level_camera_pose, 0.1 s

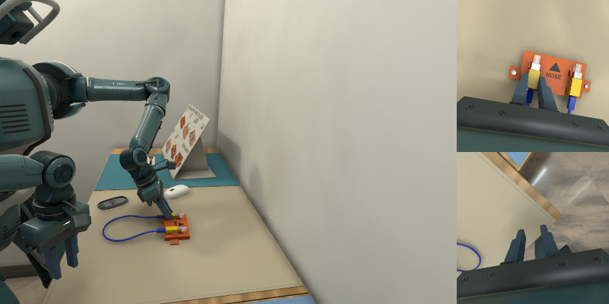R -302 416 493, 1 100 1, -39 1 -92, 28. L -159 476 831, 47 88 10, 21 0 -98, 18. Base. Camera 508, 2 30 95, 100 -7 0
R424604373501600501461501408028 L460619458547588510521500402018 B500500500

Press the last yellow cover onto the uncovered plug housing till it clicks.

R425604373501600501461501408028 L460621458546588509521500402000
